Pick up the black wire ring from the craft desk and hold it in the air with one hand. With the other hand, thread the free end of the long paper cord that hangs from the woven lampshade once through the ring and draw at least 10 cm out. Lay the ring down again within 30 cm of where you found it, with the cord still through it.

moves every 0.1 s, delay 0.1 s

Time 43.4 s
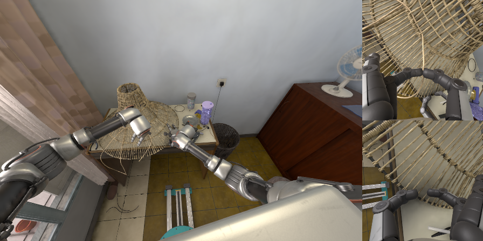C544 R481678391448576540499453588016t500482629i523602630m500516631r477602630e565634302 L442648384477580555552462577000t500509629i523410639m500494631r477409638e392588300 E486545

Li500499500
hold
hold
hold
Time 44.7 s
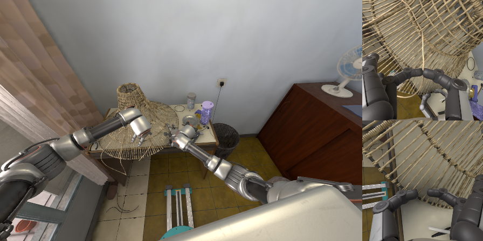C544 R481678391448576540499453588016t500482629i523602630m500516631r477602630e565634302 L444648383478580555551461577000t500509629i523409637m500494631r477409638e392588299 E486545

Rt500498502 L529486476499500496500i500503502m500506496r500503502
L529486475499500496500t500496498i500506503m500506497r500506504
L528487475499500496500i500507504m500507496r500507504
Rt500497503 L528487476499500496500t500495497i500506503m500508495
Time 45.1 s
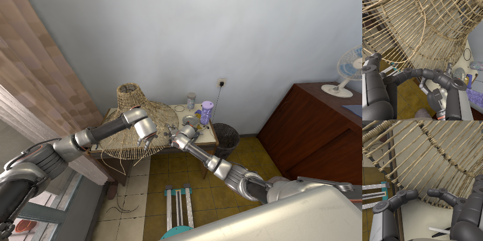C544 R481678391448576540499453588016t500483628i523602630m500516631r477602630e565634302 L456642373483582555549459577000t500508629i523412640m500495630r477412640e393588300 E486545

L529486476499500496500i500505503m500509495r500504502
L529486475499500496500t500494496i500505503m500509494r500504502
L529486475499500496500i500504502r500504502
L529486476498500496500t500497499i500507503m500504498r500506503
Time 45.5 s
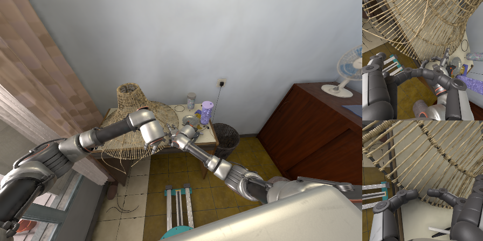C544 R481678391448576540499453588015t500483629i523602630m500516631r477602630e565634302 L470635360489584554546457577000t500508628i523420644m500495630r477419644e396589302 E486545

L529487476498500496500t500499500i500500499m500502499r500501500e514493510
L529487475499500496500t500500499i500494497m500501499r500495497e514486513
L529486475499500496500i500490495r500491495e516484514
L529486476499500496500i500490496r500491495e518484514
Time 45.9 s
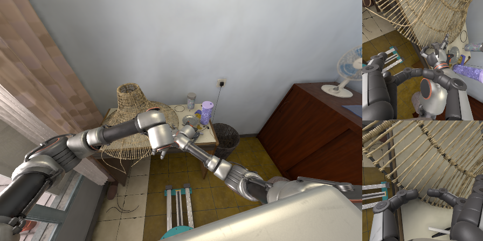C544 R481678391448576540499453588016t500483629i523602630m500516631r477602630e565634302 L481630350493585553544455578000t500508629i523421644m500494631r477421645e403587306 E486545

Rt500496502 L529486476499501496500i500493497r500493496e520482514
L529486475499501496500i500496498r500495497e521483513
L529487475498500496500i500498498e523481513
Rt500496503 L529486476498500496500i500498498e525481512
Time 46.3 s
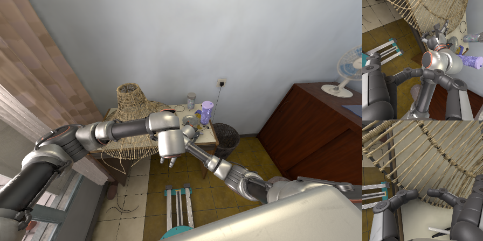C544 R481678391448576540499453588016t500483629i523602630m500516631r477602630e565634302 L496622337499586552541453578000t500509628i523411639m500494630r477411639e412579312 E486545

L529486476499500496500i500499499e526481511
L529486475499500496500e528481510
L528487475499500496500e528479509
Rt500495502 L527487477499500496500r500499500e528479507
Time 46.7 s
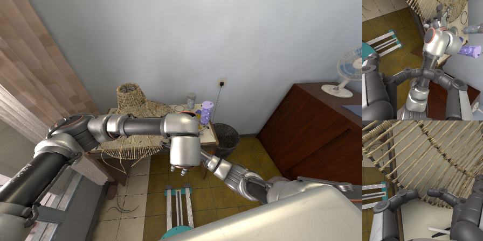C544 R481678391448576540499453588016t500483629i523602630m500516631r477602630e565634302 L509616326505586551538452579000t500509628i523409638m500494630r477410639e424570317 E486545

R500500500 L525488479498500496500e526486504
R501487500 L521490482498501497500e521487503
R503472501t500496502 L516493486499501497500e517484502
R514464504498497496500t500501500 L509496492r500500499e510488501
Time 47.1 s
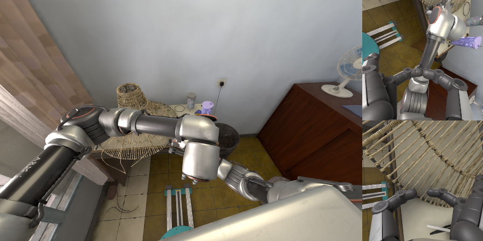C544 R481674391448576540499453588019t500479630i523602630m500516631r477602630e565633302 L519611317509587549536451580000t500509628i523409638m500494630r477409638e435563319 E486545

R527465506495494491500t500503499 L503499497500500500500
R536471508494493488500 Lr500500499
R540477509493492486500
R541480509492492486500t500502499
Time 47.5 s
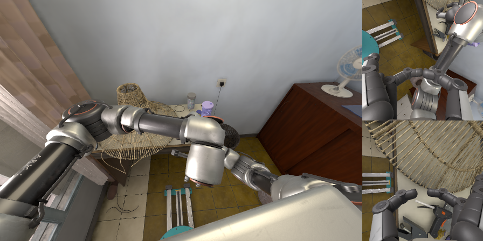C544 R494660393456584531486460590017t500481630i523602630m500516631r477602630e573628310 L520611315510587549536451579000t500509628i523409638m500494630r477410638e438560319 E486545

R541481508493492486500t500501499
R541481508493492486500 Lr500500501
R541482509492492486500
R541482509492492486500
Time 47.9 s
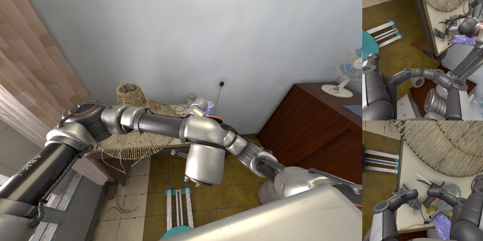C544 R510653396470593519470472591016t500482629i523602630m500516631r477602630e580618320 L520611315510587549536451580000t500509628i523409638m500494630r477409638e438560319 E486545

R541482508493492486500 L500500501
R538483508494493487500
R534485507494494488500
R528487505495495490500
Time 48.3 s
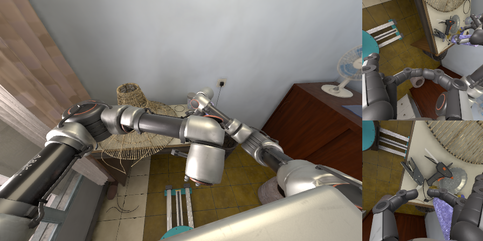C544 R527646399488599507456489589016t500482629i523602630m500516631r477602630e584608328 L520611315510587549536451580000t500509628i523409638m500494630r477409639e438560319 E486545

R521490504496495492500e506483511
R512495503e506487508
hold
hold
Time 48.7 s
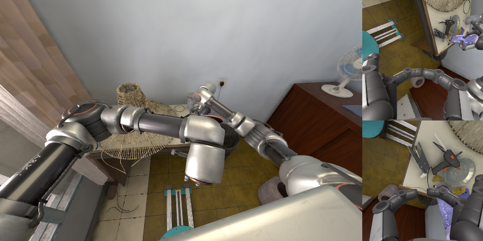C544 R537641400499600500449499586016t500482629i523602630m500516631r477602630e587601332 L520611315510587549536451580000t500509628i523409638m500494630r477409639e438560319 E486545

hold
hold
hold
L500500499
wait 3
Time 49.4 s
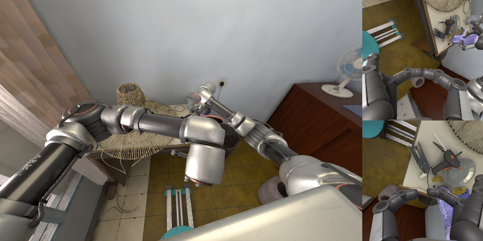C544 R537641400499600500449499586016t500482629i523602630m500516631r477602630e587601332 L520611315510587549536451580000t500509628i523409638m500494630r477409639e438560319 E486545

R494503499501501502500 L490505507500502503500t500500499i500499499m500501499r500499499
R487506499502502505500 L480512515501504507500t500506500i500494496m500494500r500494496
R481508499503502507500 L472516521502506509500t500512502i500490493m500487500r500490492
R479510498503502508500 L468518523502506510500t500513501i500490493m500486500r500489492
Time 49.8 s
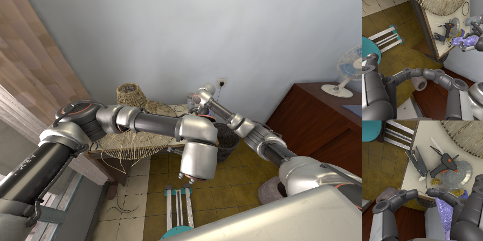C544 R534643400495600502451496587016t500482629i523602630m500516631r477602630e586603332 L516613318507587549540452578000t500510628i523408637m500493630r477408638e434559319 E486545

R478511498504503510500 L466519524501507511500i500493494m500490501r500495496
R477511498504503511500 L466519525502507512500t500505500r500496496
R477511498504503510500 L466520525502507512500
R477511498504503510500 L466520524502506512500i500497497
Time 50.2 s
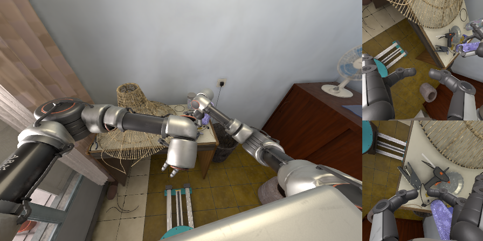C544 R523648399480598508456483588016t500482629i523602630m500516631r477602630e585608328 L499622331497585552558459571024t500521629i523400631m500480631r477399630e423558318 E486545

R476512498504503511500 L466520525502506512500
R476512498504503511500 L468520526502507512500
R476513498504504510500 L470522528502507511500
R476513499504504510500 L472523529501506511500
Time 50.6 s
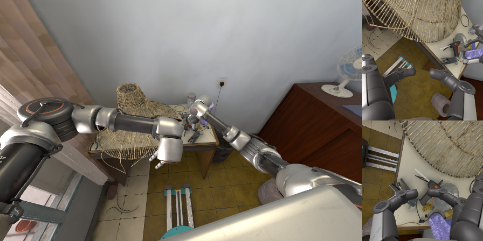C544 R512653399466593516464472589016t500482629i523602630m500516631r477602630e583614323 L485632342487582556571469563025t500522629i523400632m500480631r477398629e415557317 E486545

R477515500505503510500 L475524531501506511500
R478517500505503510500 L478525532502507511500
R480518501504503510500 L480525533502507510500e505503501
R481518502503503509500 L481525533502506510500e505506501
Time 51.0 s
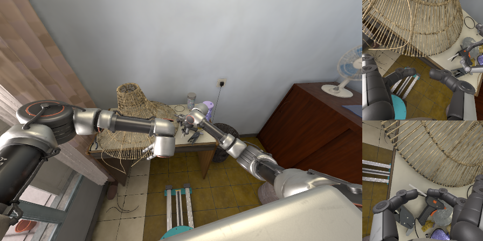C544 R502659399453585523474461588016t500482629i523602630m500516631r477602630e580620318 L474643356479578559582480555025t500522629i523400632m500480631r477398629e412558316 E486545

R483518503503502508500 L483523530502505509500e507508501
R486517504503502507500 L485521526502505508500e508509501
R489516502503502506500 L488518522501505507500
R491512502503502505500 L490513517501503505500
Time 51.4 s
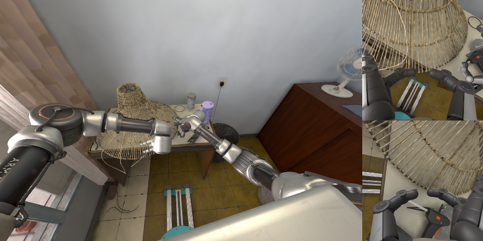C544 R495667401445578528482455588016t500482629i523602630m500516631r477602630e575625314 L466653369474573563588491547025t500522629i523400632m500480631r477398629e415561316 E486545

R494507501 L495507509501502503500
L499502502
hold
hold
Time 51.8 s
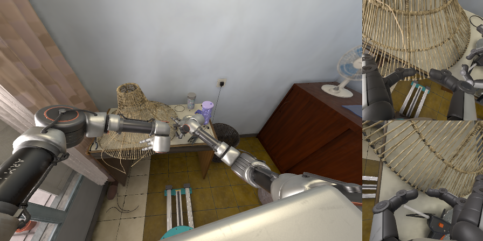C544 R493670401443576531484453587016t500482629i523602630m500516631r477602630e573626312 L464655373473572564589494545025t500522629i523400632m500480631r477398629e416563316 E486545

hold
hold
R498503501 L494504500
R496506501 L486508500
R494507502 L481511501
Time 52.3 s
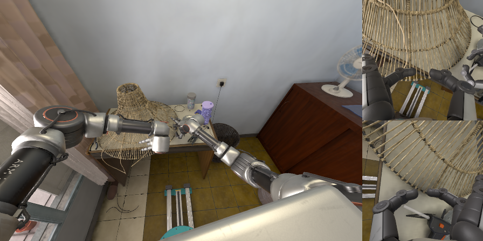C544 R492670401443576531484453587016t500482629i523602630m500516631r477602630e573626312 L463656373473572564589494545025t500522629i523400632m500480631r477398629e415563316 E486545

R494507502 L478512501
R494508502500499501500 L478514502
R495508502 L480514503500499500500
R495507502 L485514507
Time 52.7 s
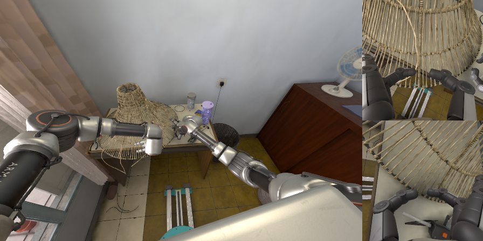C544 R490674402442576530484453587016t500482629i523602630m500516631r477602630e570626313 L453662374473572564589494545025t500522629i523400632m500480631r477398629e410566314 E486545

R496506501 L489515510
R496505501 L493513510
R497505501 L496510508
R498503500 L498505504
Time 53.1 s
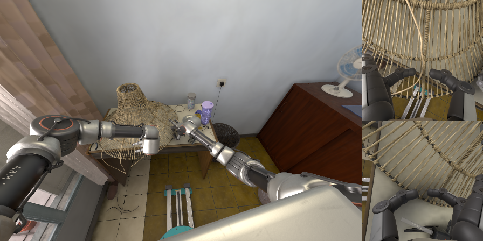C544 R488677403442575530484453587016t500482629i523602630m500516631r477602630e568626313 L449668377472572564589494546025t500522629i523400632m500480631r477398629e409570313 E486545

hold
hold
hold
R500501500 L500501502498498502500t500497500i500497498m500503500
L500502502497495504500t500494500m500505500
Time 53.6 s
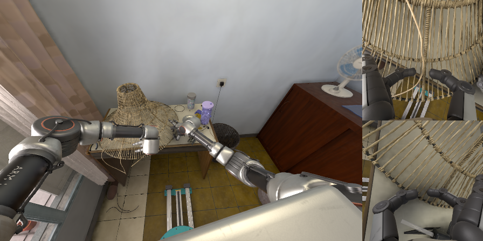C544 R487677403442575530484453587016t500482629i523602630m500516631r477602630e567626313 L449668378472572564589494546025t500522629i523400632m500480631r477398629e409571313 E486545

R500502501 L501501501498496503500m500505500
Lm500505500
R500501500 Lt500497500m500505500
Lt500497500m500505500
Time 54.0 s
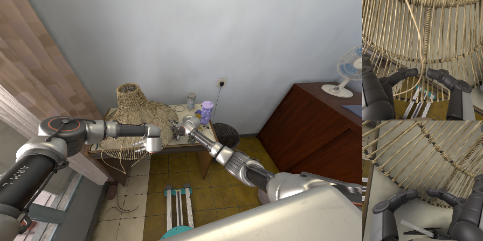C544 R487678403442575530484453587016t500482629i523602630m500516631r477602630e567626313 L449669379466572560587499550015t500517629i523398629m500485631r477398629e412572314 E486545

Lt500497500m500506500
Lt500496500m500506500
Lt500496500m500506500
Lt500495499m500506499
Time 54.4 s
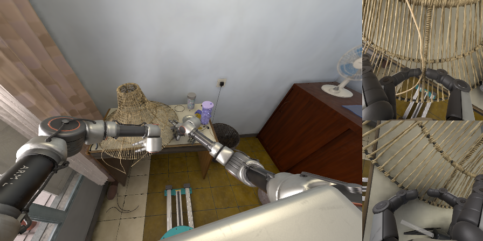C544 R487678403442575530484453587016t500483629i523602630m500516631r477602630e567626313 L449669379466572560587499550006t500514630i523398629m500491631r477398629e413572314 E486545

Lt500495499m500506499
Rt500499501 L500499499t500495499m500506499
L502496495t500495499
L504492491499499498500t500498498m500503498
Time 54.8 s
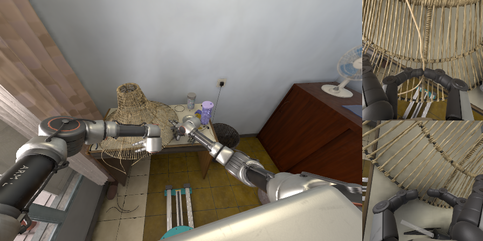C544 R487678403442575530484453587016t500483628i523602630m500516631r477602630e567626313 L449669378467572560587498550000t500511630i523398629m500495632r477398629e413571314 E486545

L507489487498497494500t500496497i500503502m500507496r500502502
L509489484498496490500t500493495i500506505m500511493r500505504
Rt500499501 L511491482497496487500t500492495i500506505m500512492r500506505
L511492482497495486500i500506505r500506505
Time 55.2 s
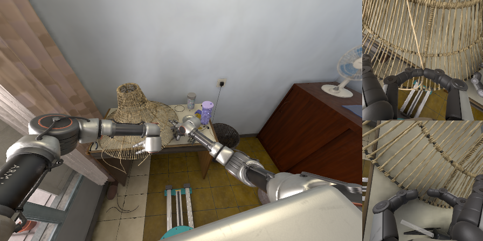C544 R487678403442575530484453587016t500483629i523602630m500516631r477602630e567626313 L451665373471576558584492553000t500510629i523400631m500497631r477399631e408569313 E486545

L510493483497495488500i500506505r500506505e485495495
L509494486497496490500i500507505r500507505e489497496
L506496492498498494500i500507504r500507504e492498497
L503499497i500507504r500507504e497499499
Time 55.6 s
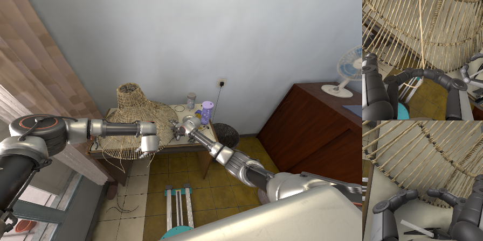C544 R487678403442575530484453587016t500483629i523602630m500516631r477602630e567626313 L456661366481583552578480560000t500509629i523407637m500497631r477407637e401567311 E486545

Li500507504r500507504e500500500
Rt500498502 L500501500500500500500i500507504r500507504
Li500507504r500507504
L500500500i500506503r500507503
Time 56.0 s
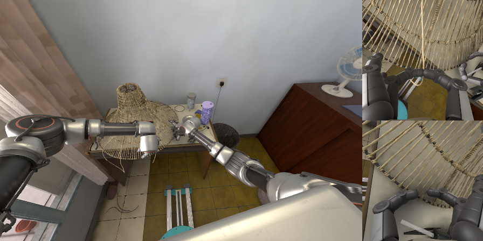C544 R487678403442575530484453587016t500483629i523602630m500516631r477602630e567626313 L456661365483584552577479560000t500509629i523416642m500497631r477415641e401567311 E486545

hold
Li500503501r500503502
Lr500501501
hold
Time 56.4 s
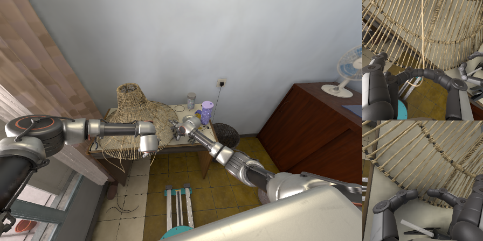C544 R487678403442575530484453587016t500483629i523602630m500516631r477602630e567626313 L456661365483584552577478560000t500509629i523421645m500497631r477422645e400567311 E486545

Rt500498501
hold
hold
hold
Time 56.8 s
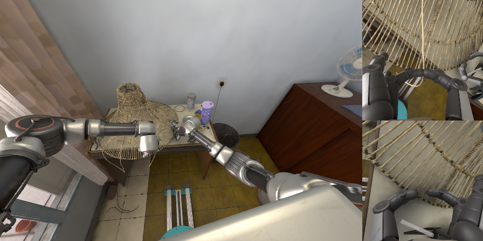C544 R487678403442575530484453587016t500483629i523602630m500516631r477602630e567626313 L456661365483584552577478560000t500509629i523423645m500497631r477422645e400567311 E486545

R500502500 L507496493500499497500
R500503500 L514492486499498494500
L519489480498497492500
L522486477497496491500
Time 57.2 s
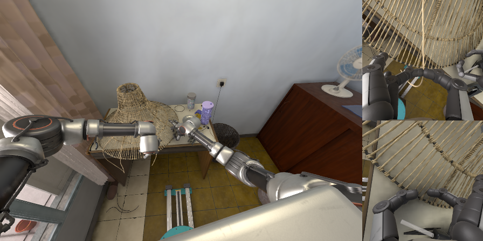C544 R487678403442575530484453587016t500483629i523602630m500516631r477602630e567626313 L459659362486585551575475561000t500509629i523423645m500497631r477422645e399567310 E486545

R500502500t500497502 L524486476497496490500
L524486476498496489500e498498499
L524486476498496490500
L524485476497496490500
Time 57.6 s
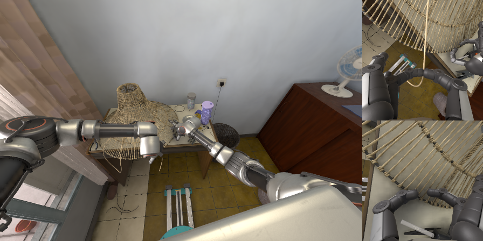C544 R487678403442575530484453587016t500483628i523602630m500516631r477602630e567626313 L469654352496588547567467567000t500509629i523423645m500497631r477422645e397566309 E486545

L524486476497496490500
L524485476498496490500
L525485477498496490500
Rt500497503 L525484478498497491500
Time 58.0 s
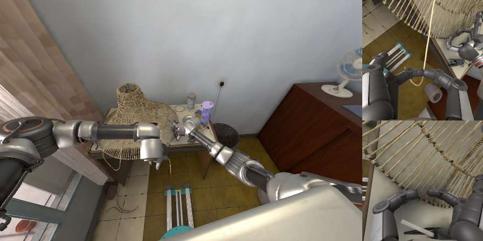C544 R488678403442576530484453587016t500483628i523602630m500516631r477602630e567626313 L478648343505589544558461572000t500509629i523423645m500497631r477422645e397567309 E486545

L525482479498497491500
L525481481498497492500e509497505
L525480483498498494500e513496507
Rt500496503 L526478484499498494500e515497507
